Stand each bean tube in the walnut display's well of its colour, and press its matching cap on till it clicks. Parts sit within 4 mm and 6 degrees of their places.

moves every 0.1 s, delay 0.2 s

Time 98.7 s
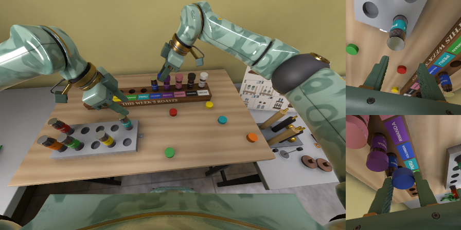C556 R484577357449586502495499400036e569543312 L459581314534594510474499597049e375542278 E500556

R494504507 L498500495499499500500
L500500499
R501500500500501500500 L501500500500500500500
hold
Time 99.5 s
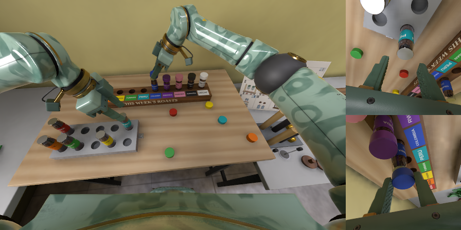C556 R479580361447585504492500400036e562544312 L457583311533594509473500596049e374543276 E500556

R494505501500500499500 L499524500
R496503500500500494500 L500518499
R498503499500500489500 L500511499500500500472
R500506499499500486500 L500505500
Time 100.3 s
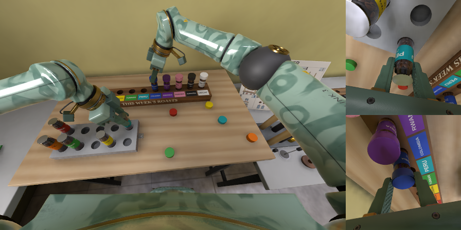C556 R477586362465594503492500400036e550539312 L457594311533594509473500596029e374548275 E500556

hold
R500500500
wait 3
R500500500500500500513
hold
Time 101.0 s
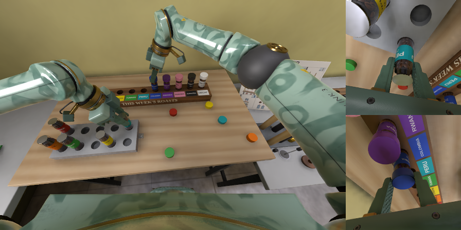C556 R477586362466594502492500400036e549538312 L457594311533594509473500596029e373548274 E500556

hold
hold
hold
R498492499
R496484499500500500464
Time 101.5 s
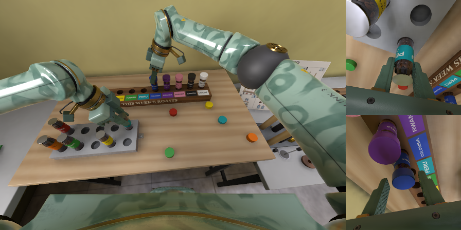C556 R477586362466594502492500400049e549538312 L457594311533594509473500596029e373548274 E500556

R496486499
L500501499
R500499500
hold
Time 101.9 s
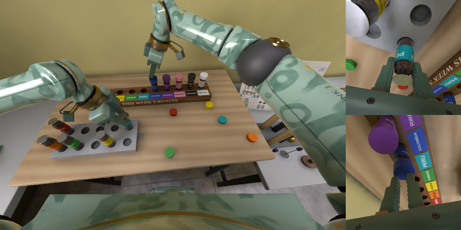C556 R476581362466594502492500400013e548536311 L457594311533594509473500596029e373548274 E500556

R500502500
R500505499
R500508499
R500510500
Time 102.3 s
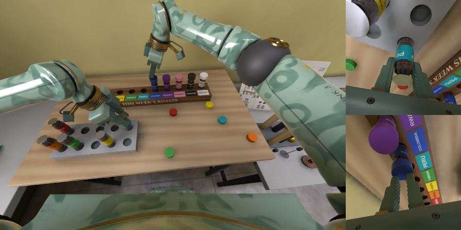C556 R476582362466594502492500400013e548536311 L457594311533594509473500596029e373548274 E500556

R500513500
R500517500
R500518500
hold
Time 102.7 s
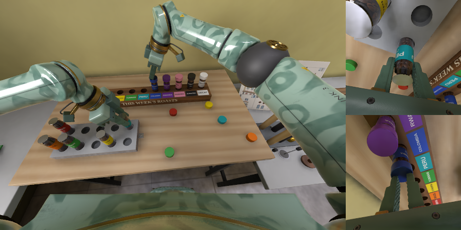C556 R476583362465594503492501400013e548537312 L457594311533594510473500596029e373548275 E500556

hold
R500507500 L500495502
R501498500499500499540 L500489502
R507491497500501499500 L501482506
R517485491500502500500 L502478509
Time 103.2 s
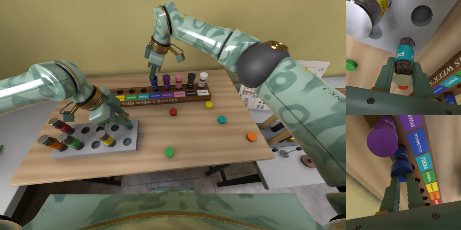C556 R476583362466594503492500400013e548537312 L457593311533594509473500596029e373547275 E500556

R530487484500504500500 L503481518
R541494480500505500500 L505488524
R548498477499506500500 L506492531
R551500474499506500500 L507494535
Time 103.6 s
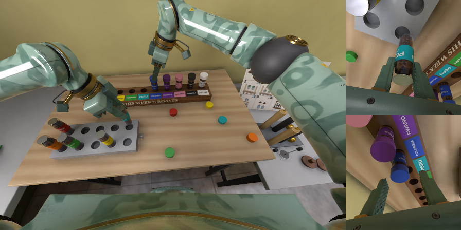C556 R485579357466594505488501401053e565536312 L458586317533594509473500596029e376544280 E500556

R550505474499506500500 L507495537
R549510475499506500500 L506496537
R548516476499506500500 L506497537
R548520476499506500500 L506498537
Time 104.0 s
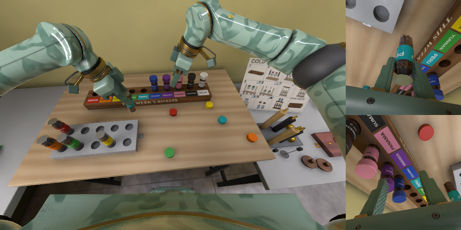C556 R506580347466594508479501402053e590539307 L460583331533594508473501596029e384544288 E500556

R548522475499505499500 L507498538
R548522475499505499500 L507499537
R548522476499506500500 L506500535
R547522476500506500500 L505502531
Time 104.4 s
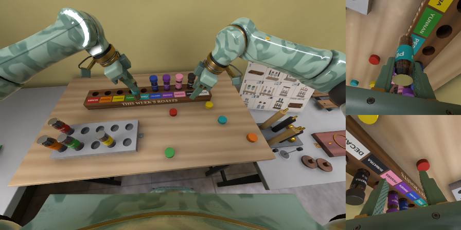C556 R526588337467594510471500404053e609544295 L463583347533594508473501596029e393544296 E500556

R547522475500506500500 L504502524
R545521476499506499500 L502502516
R536516481499504499500 L501501508
R526511487500503500500
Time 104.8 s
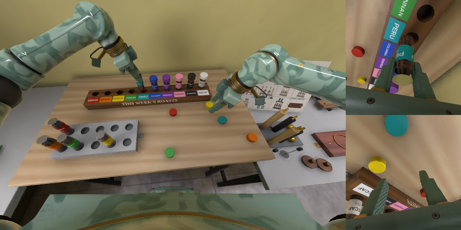C556 R546597327468594513462500407053e625548277 L465584359533594508473501596029e400545301 E500556

R514506493
hold
hold
hold
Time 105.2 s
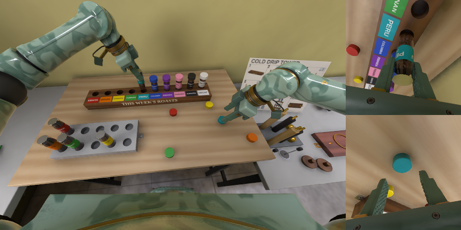C556 R555602322468594515459500409053e629547269 L466584361533594509473500596029e401545302 E500556

hold
R500507499 L500506500
R501515498 L500512500
R501518498 L501515500
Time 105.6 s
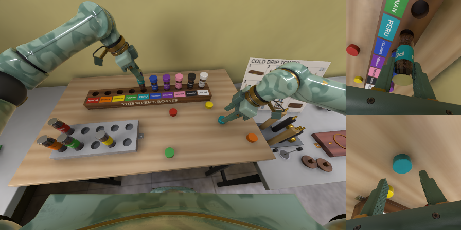C556 R555602322469594514459500409053e629548269 L466584361533594509473500596029e401545301 E500556

R500516499 L500514500
R499512499 L500513500
R500508500500500500471 L500511500
R500504500 L500510499
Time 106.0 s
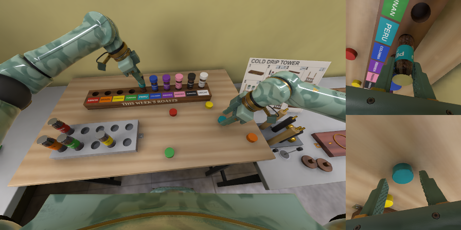C556 R555609322468594514459500409053e629550269 L466591361533594509473500596029e401549301 E500556

L500508499501500500520
L500505500
L500501500500500500500
hold
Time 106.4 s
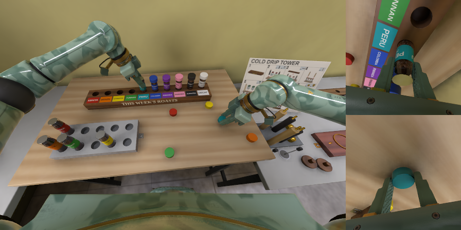C556 R555610322468594514459500409036e629551269 L466595361533594510473500596042e401551300 E500556

hold
hold
hold
hold
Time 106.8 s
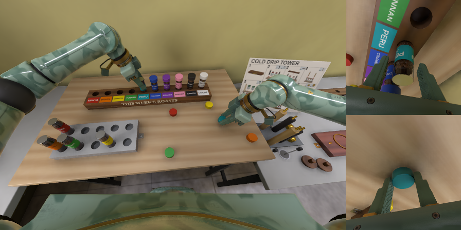C556 R555610322468594514459500409036e629551269 L466595361533594509473500596049e401551301 E500556

hold
R495493505 L500490499
R488486512 L499479499
R475479520501500501500 L496470495
R464477525501500503500e478498534 L492468489500501500500
R457476526502500503500 L485476478
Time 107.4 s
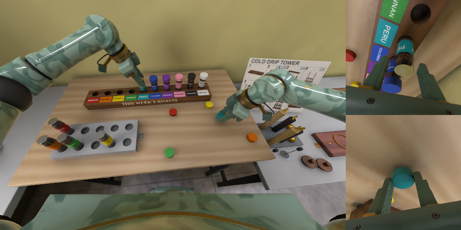C556 R550606327468594514459500409036e625551275 L465587360533594509473500596049e400547301 E500556

R454476524502500503500 L478488468500502500500
R453476521502500503500 L472496460499503500500
R453475520502500503500 L469499456499504500500
R452476519502500503500 L469501454499504500500
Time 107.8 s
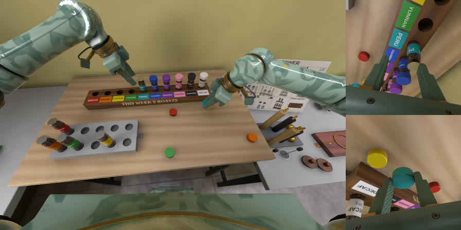C556 R531596337464592516459500409036e613550291 L457580348533594509476499597049e388544293 E500556

R452476518502500503500 L469501454499503500500
R452476517502500503500 L468501454499503500500
R451476516502500504500e460488522 L468501454499504500500
R451477515502501504500 L469501454499504500500
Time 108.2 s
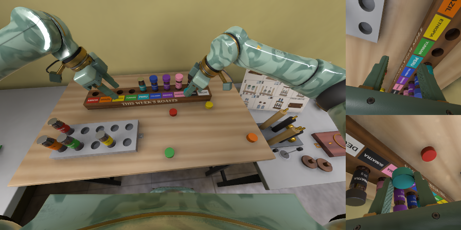C556 R510585345460590518459500409036e596547303 L443580329534594508480499598049e373543275 E500556

R450480516502501503500 L469500454499503500500
R448487516502500503500 L469500454499503500500
R447493516502500504500 L468501454499504500500
R447497516502500504500 L469502455499504500500
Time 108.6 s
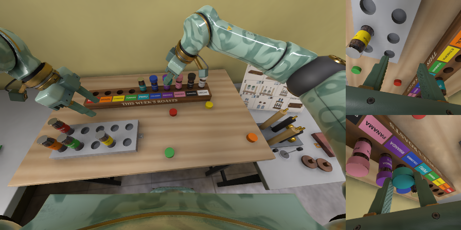C556 R489578352457588519459500409036e577543310 L430580310534594506485499599049e364538253 E500556

R450500515502500503500 L471501457499503500500
R460504512502500503500 L476501465500502500500
R472507508 L483502475500502500500
R487506504 L492502487
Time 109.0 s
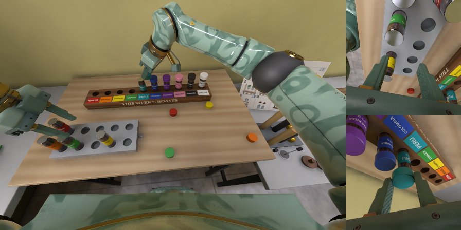C556 R468578358453586521459500409036e557543312 L418581293534594505489499599049e362530229 E500556

R497503502 L497501496
hold
hold
hold
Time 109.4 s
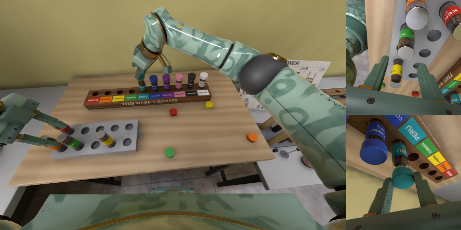C556 R464579359452585521459500409036e553543312 L415581290534594504490500600049e362529224 E500556

hold
R500506501 L498510499
R499511502 L496520499
R497510502 L496525500
R495505502 L498524500
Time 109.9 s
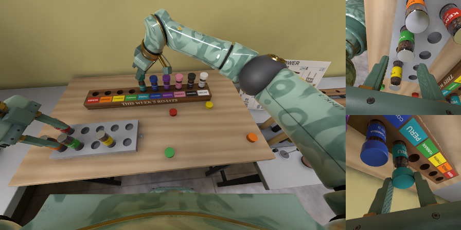C556 R464582360452585521459500409036e552545311 L415586290534594504490500600049e362529224 E500556

R496503502498500495500 L500518500
R498503500496500490500 L501511499500500500470
R500505499495500487500 L500505499
R501507499495501488500
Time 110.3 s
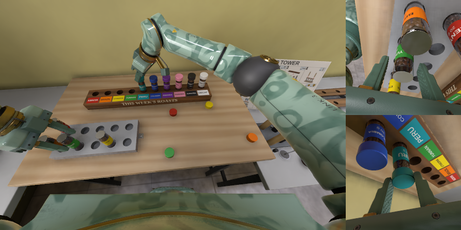C556 R463584361458589519459500409036e546542311 L414594290534594503490500600045e362529225 E500556

R502505500497501492500 L500497500
L500493500
L501489500
L501487500e500503498
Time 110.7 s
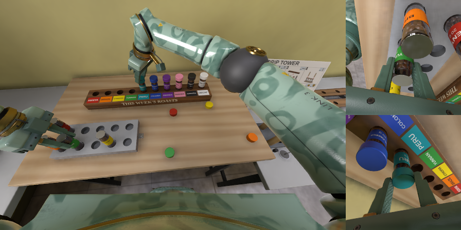C556 R463586361469594515458500409036e538539309 L414593290534594503490500600029e362529225 E500556

L500485500
L500485500
L500490499
hold
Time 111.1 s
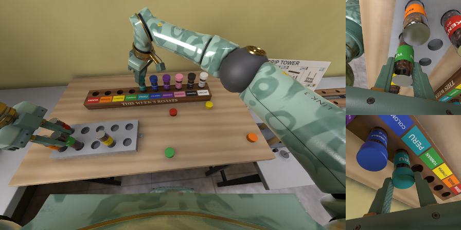C556 R463585361469594515458500409036e538539309 L414587290534594504490500600029e362530224 E500556

hold
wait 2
L501500500
L501500501
hold
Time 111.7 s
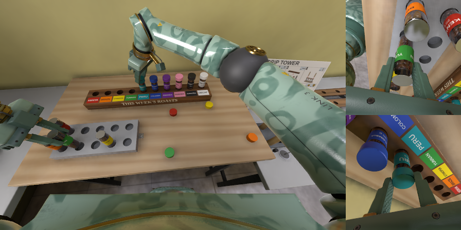C556 R463585361469594515458500409036e538539309 L414586290534594503490500600029e362529224 E500556

hold
hold
R500500500
hold
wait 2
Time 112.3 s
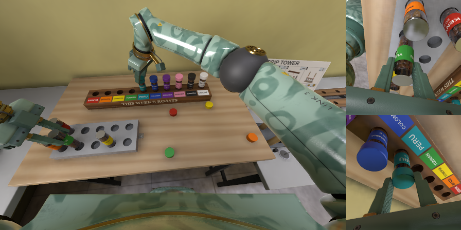C556 R463585361469594514458500409036e538538309 L414586290534594503490500600029e362530224 E500556

R501500500500500500513
hold
R500499499
R498493499
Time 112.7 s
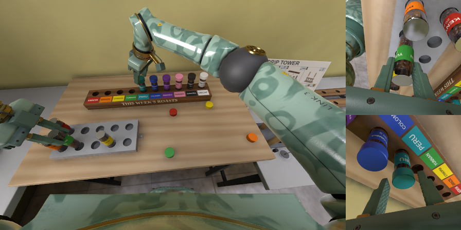C556 R463586361469594514458500409049e538538309 L414586290534594503490500600029e362530224 E500556

R496485501
R497486501
hold
hold
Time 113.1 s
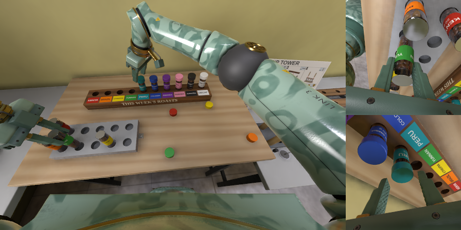C556 R462581361469594514458500409049e536536308 L414586290534594503490500600029e362530224 E500556

R500500500500500500464
hold
hold
hold
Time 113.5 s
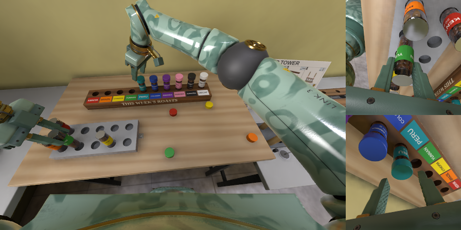C556 R462581361469594514458500409049e536536308 L414586290534594503490500600029e362530224 E500556

hold
hold
hold
hold
